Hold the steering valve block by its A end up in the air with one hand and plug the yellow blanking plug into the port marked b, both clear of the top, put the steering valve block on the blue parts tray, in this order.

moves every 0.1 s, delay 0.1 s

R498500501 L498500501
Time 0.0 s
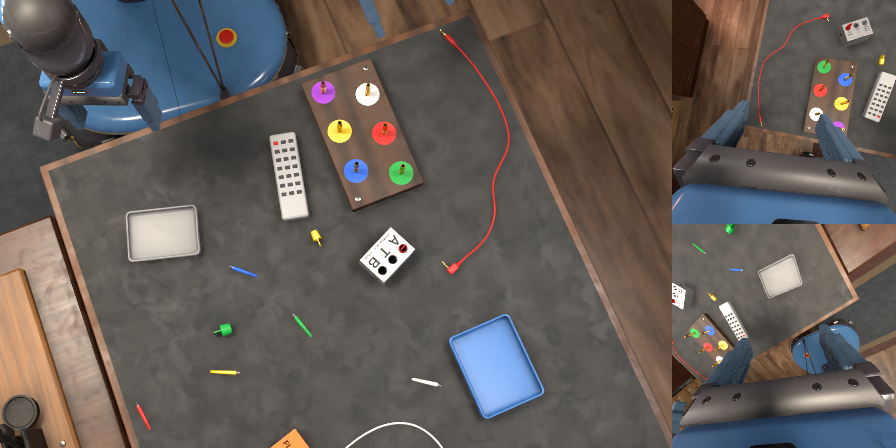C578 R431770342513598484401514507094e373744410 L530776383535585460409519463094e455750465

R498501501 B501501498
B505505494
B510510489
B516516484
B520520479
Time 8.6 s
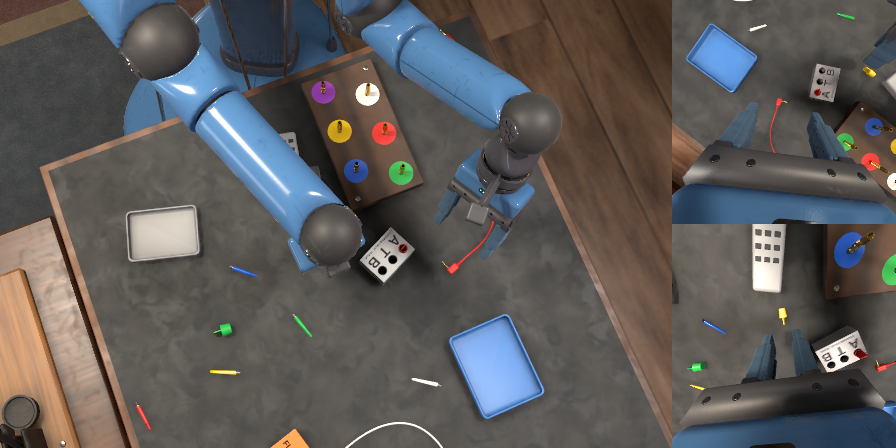C578 R497813307494599513591500543026e444747358 L548798309478589460424510565070e511778387

R498518503500501500500
R497523504
R497520503
R498516503
R498512502
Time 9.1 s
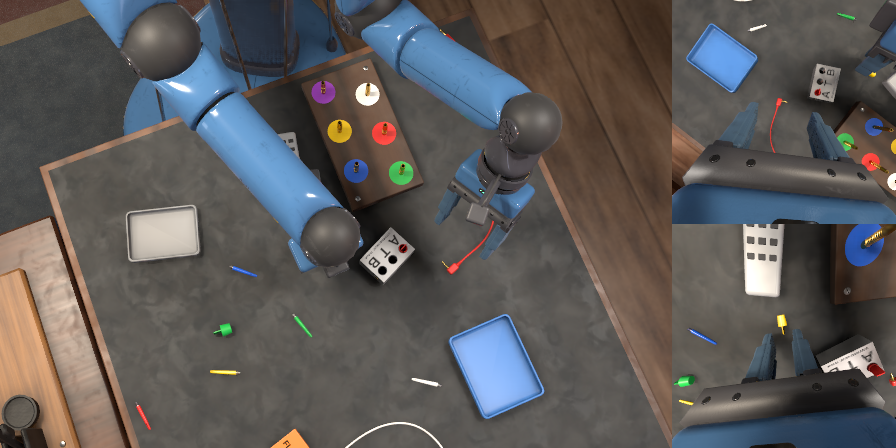C578 R497822309494599513591500542026e445746358 L548798309478589460424510565070e511778387

R498508501
hold
R498501501
R497501501501500500500
hold
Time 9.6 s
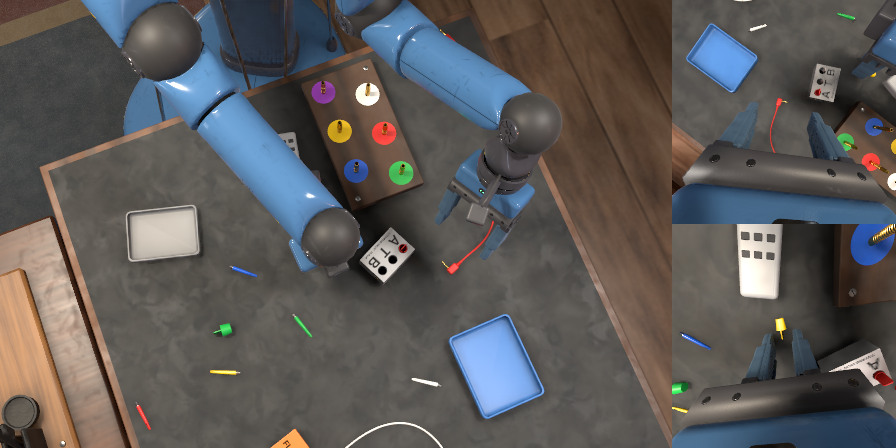C578 R497824309494599513591500542026e445746357 L548798309478589460424510565070e511778387

hold
hold
R498501501500500500474
hold
R498500500
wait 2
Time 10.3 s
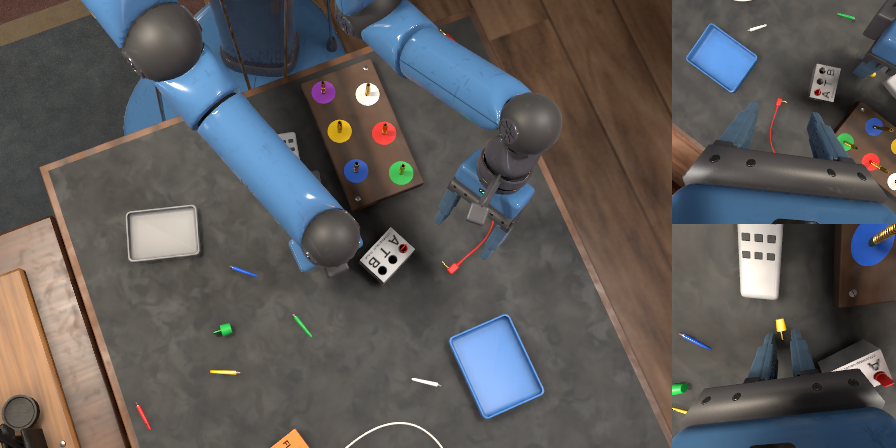C578 R497824309494599513591500542008e445746357 L548798309478589460424510565070e511778387

hold
hold
hold
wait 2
R496488501500498498500 L495502499501500500500
R494474503499496496500 L493504500
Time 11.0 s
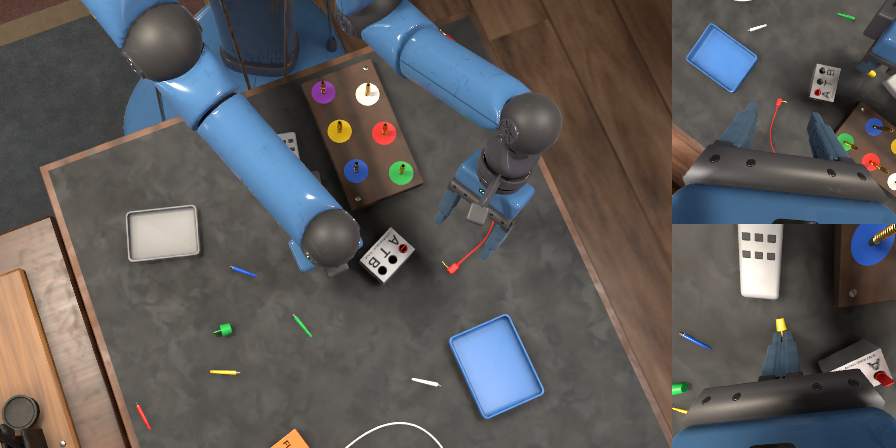C578 R497822309494599513590499543000e444748359 L547799309477589460424510565070e511779387

R491467505499493494500 L491504501502500500500
R488464507499489492500 L489504501
R486465507498486490500 L488505501501501501500
R484471508496483487500 L488506501502501501500
R483477509494480485500 L487507500
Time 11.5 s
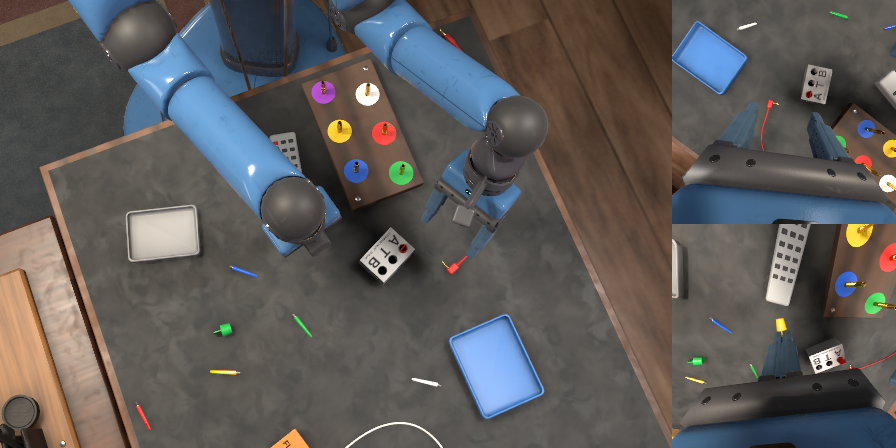C578 R491803314510599508577487562000e432761368 L542801310476590463425507566070e509779389

R481480510492479484500 L487507501502500501500
R479480511490477483500 L487506502502501501500
R477481513489474482500 L487506501502501500500
R477481513488473483500 L488506501502501500500
R477482513488475484500 L488505501502501501500
